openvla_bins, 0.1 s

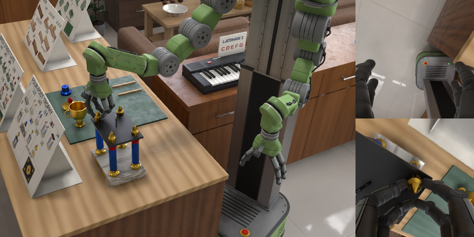R -294 -18 1704, -4 82 58, -88 -30 37, 20, tips 18 -18 147, 18 18 146, -18 6 142, -18 -6 142. L 302 180 1593, -4 81 58, -78 -39 49, 126, tips 18 74 147, 18 -74 147, -18 -74 147, -18 74 147. Base. Camera 1956, 4 -82 -58

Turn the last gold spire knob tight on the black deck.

128 128 128 128 128 128 43 128 116 132 128 145 134 128 134 130 128 122 130 128 128 128 128 128 128 255 128 128 128 128 128 128 128 128 128 128 128 128 128 128 128
